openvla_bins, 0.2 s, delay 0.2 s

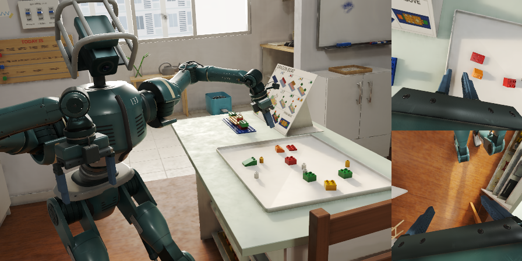R -249 136 859, 7 95 31, 72 -26 65, 110. L 309 -28 1516, 40 85 33, 16 29 -94, 25. Base. Camera 558, -7 -95 -31

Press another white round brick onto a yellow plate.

128 128 128 128 128 128 255 139 144 84 128 128 133 57 128 128 128
